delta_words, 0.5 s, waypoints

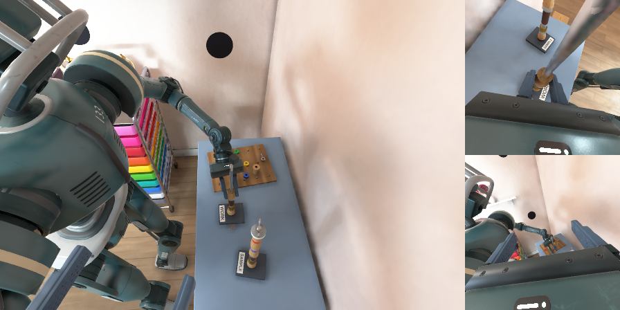R -103 268 62, 24 7 97, 97 0 -24, 110. L -3 751 436, 18 72 -67, -96 -1 -27, 28. Camera 1626, 0 77 63, 100 0 0

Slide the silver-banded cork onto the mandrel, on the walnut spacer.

R right 0 L down 4 tipaway 0 open 15
